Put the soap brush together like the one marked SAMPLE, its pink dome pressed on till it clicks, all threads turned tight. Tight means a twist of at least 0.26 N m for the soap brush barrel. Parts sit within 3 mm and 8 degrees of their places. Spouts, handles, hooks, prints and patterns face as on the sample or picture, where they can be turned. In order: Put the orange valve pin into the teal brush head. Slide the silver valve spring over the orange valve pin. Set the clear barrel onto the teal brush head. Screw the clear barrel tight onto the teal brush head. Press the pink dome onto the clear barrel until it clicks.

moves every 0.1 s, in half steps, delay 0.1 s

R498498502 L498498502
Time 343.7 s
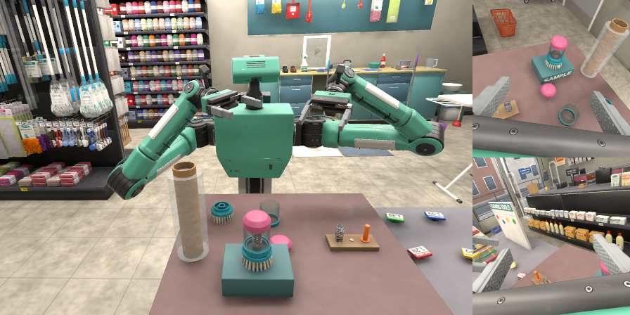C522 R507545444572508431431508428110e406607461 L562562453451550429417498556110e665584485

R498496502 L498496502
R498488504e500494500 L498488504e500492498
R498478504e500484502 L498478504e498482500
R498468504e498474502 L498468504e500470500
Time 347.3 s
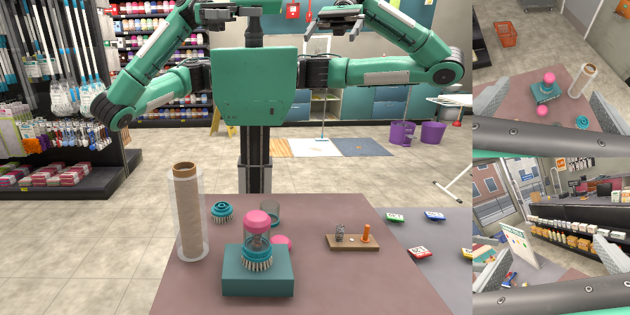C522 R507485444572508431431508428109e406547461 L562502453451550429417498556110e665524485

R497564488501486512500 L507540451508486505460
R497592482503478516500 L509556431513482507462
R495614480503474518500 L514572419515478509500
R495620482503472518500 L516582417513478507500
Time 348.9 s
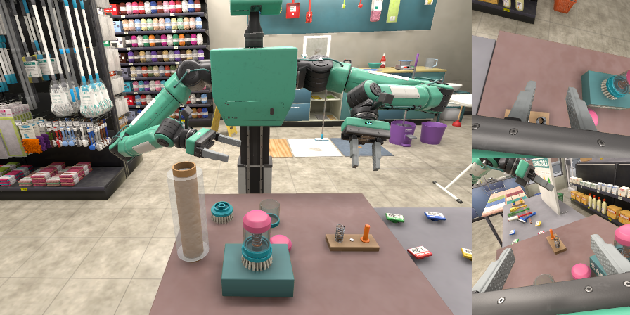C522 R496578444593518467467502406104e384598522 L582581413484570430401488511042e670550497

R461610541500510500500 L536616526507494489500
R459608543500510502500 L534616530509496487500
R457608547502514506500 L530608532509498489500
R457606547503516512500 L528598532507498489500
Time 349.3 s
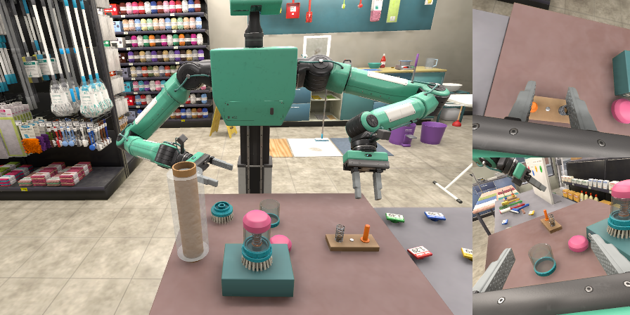C522 R488602452590518461460503408104e382600545 L589607418492575434400495507042e672554503

R457600549503516514500 L522572527505498492500
R459592547503514514500 L513544517504500494500
R470568536503510510500 L507520510
R481542521500506506500
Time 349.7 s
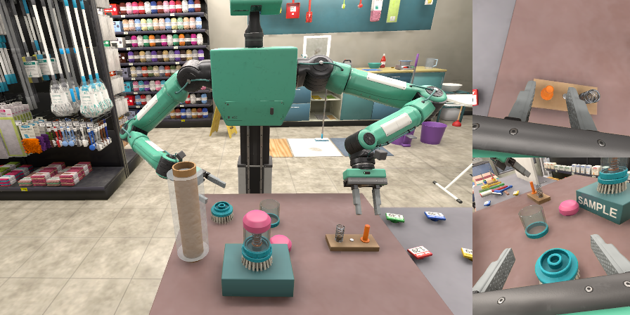C522 R479623462583527452450500413104e380596562 L593620423496578437400500507042e672557505

R491518511
hold
hold
R500498502
hold
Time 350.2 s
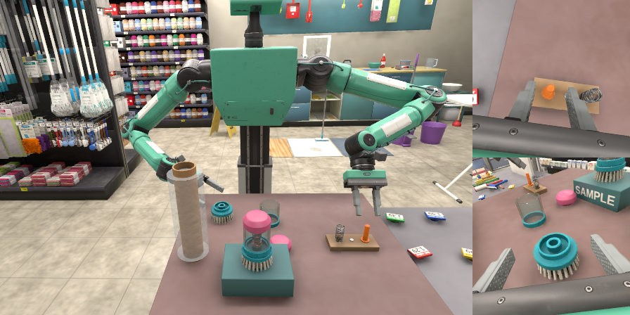C522 R478627464582529450448500414104e380595566 L594621423496578437400500507042e672557506

hold
hold
R498496504 L498496504
hold
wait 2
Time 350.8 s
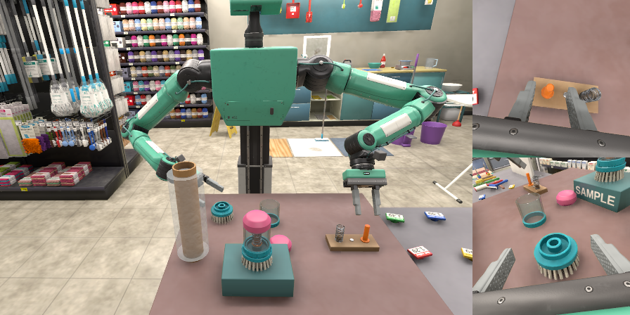C522 R477626464582529450448500414104e380595566 L593620423496578437400500507042e672557506

R506508498 L500512500502498500500
R512516493 L500526496e493510488
R519526487502500500500 L499538490e491514487
R525534484 L499540486
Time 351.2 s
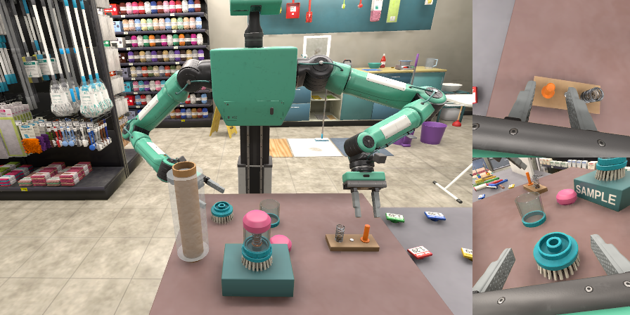C522 R479628463582528450448500414104e381597566 L593623422497578438400500506042e671558505

R527532482 L499538488
R527524484 L499528492
R523516488500502502500 L498514496
R518510493
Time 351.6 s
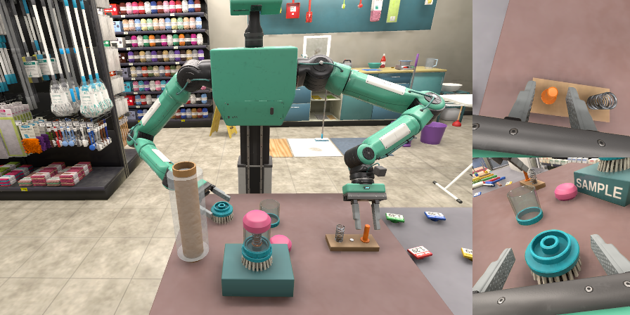C522 R484635459582529451448501414104e387603562 L593631419497578438400500506042e669562503

R508504495
R502500500
L500498502
R498498502500500500466 L500498502500500500467
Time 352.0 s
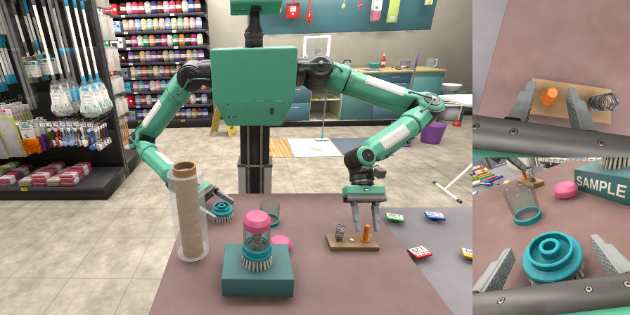C522 R487636458581530450448500415104e388605560 L593632419497578438400500506042e669562502

hold
hold
R500498502
hold
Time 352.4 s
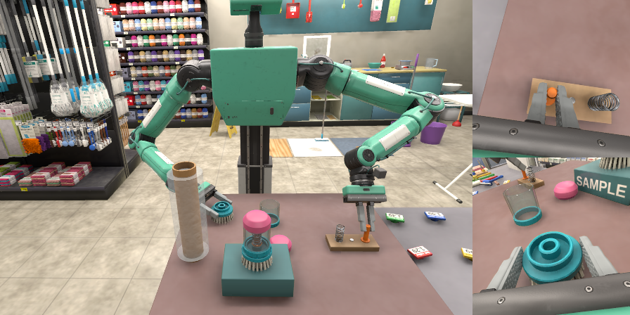C522 R487636458581530450448501415075e388605560 L593632419497578438400500506013e669562502

R500498502498500500494
hold
hold
L498484502
L498468502
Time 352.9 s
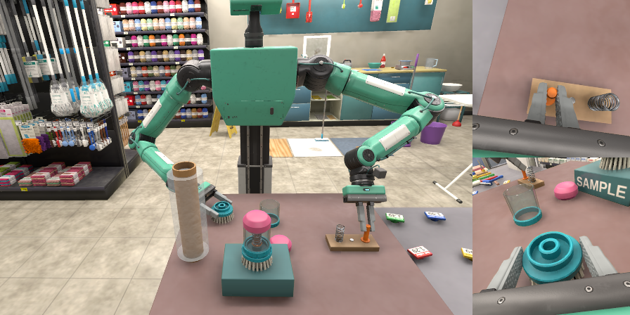C522 R487636458581530450448500415075e388605560 L593632419497578438400500506013e669562502

L498448502500506500500
L496434504500514500500
L490430507500518500500
L479436510500518500500
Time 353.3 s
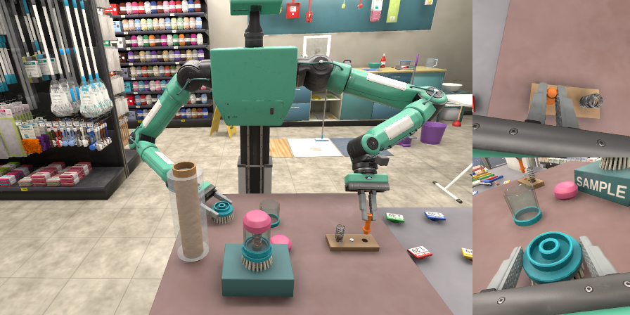C522 R487636458581529450448500415075e388605560 L593620419493578438401500512013e671557504

L447448520500522500500
L416460530498526500500
L394470539498528500500e475526456
L385480544500530500500e466532444
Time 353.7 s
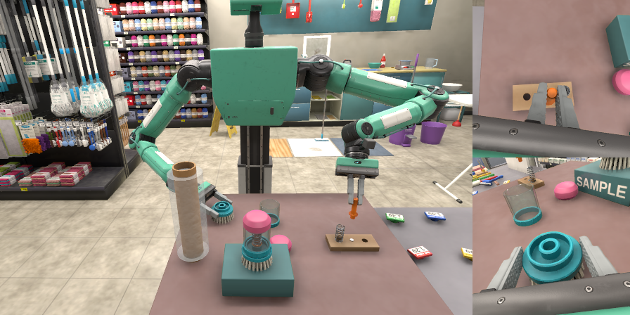C522 R487636458581530450448500415075e388605560 L580610424482578440404500529013e671556502

L383486544500530500500e458540439
L383490544500530502500e450546437
L383494546500530502500e443548436
L383496546500532500500
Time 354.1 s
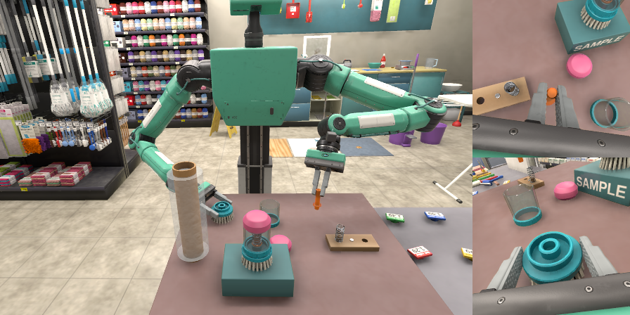C522 R487636458581529450448500415075e388605560 L555608433469578446413500549013e663564490

L383496546500532500500
L385498546500532500500
L385498546500530500500e415538436
L385498546500530500500e409532436
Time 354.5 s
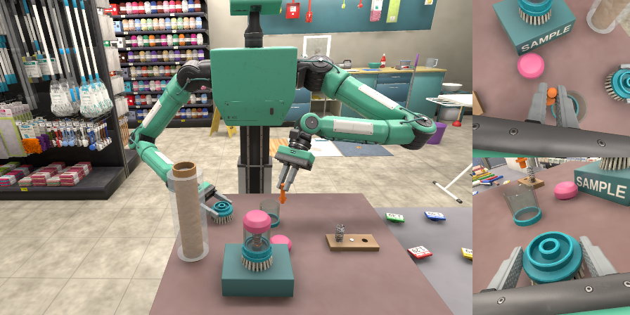C522 R487636458581529450448500415075e388605560 L530608442458578454426500568013e647574476

L385498546500530500500e406528440
L385498548500532500500e402526447
L387496548500530500500e398520449
L391498546500530500500e401516457
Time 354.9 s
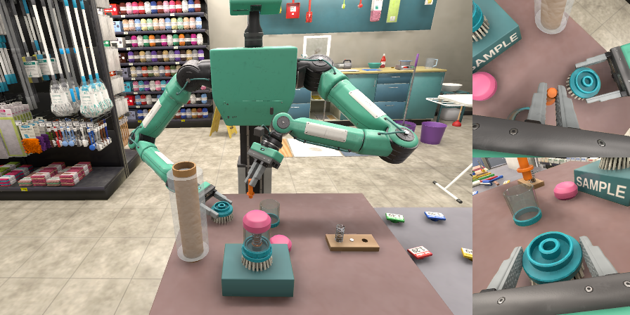C522 R487636458581529450448500415075e388605560 L506608451449578465444501583013e627581463

L405504541500526502500e414514470
L424510533500522502500
L450524524500514500500
L471532514
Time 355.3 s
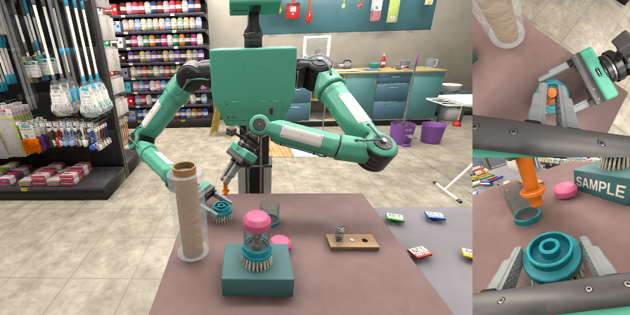C522 R486636458581529450448500415075e388605560 L486610459443578474459500591013e608584456

L487536509
L496532504
L502520502
L504506502
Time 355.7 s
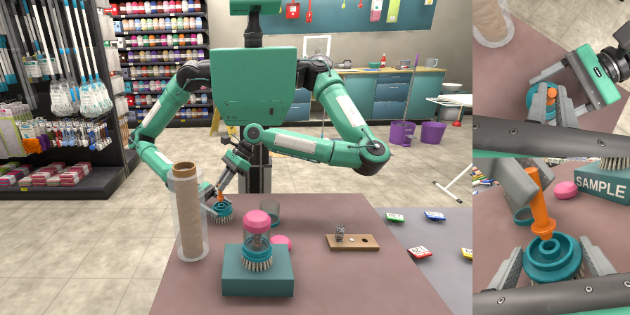C522 R486636458581529450448500415075e388605560 L483617460443578475460500592013e604588457

hold
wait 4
L504500502
hold
L504498502
